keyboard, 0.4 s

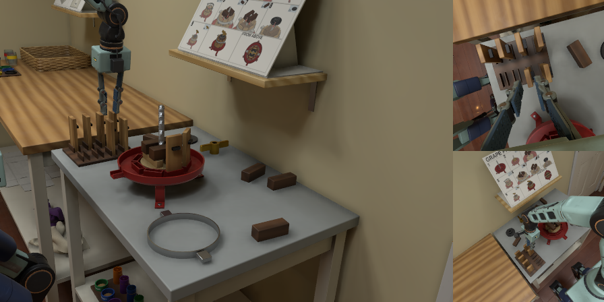R -332 385 1282, -10 98 14, 80 0 60, 26. Base. Camera 550, 2 37 93, 100 -5 0

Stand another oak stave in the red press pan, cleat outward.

> a1 f10 w2
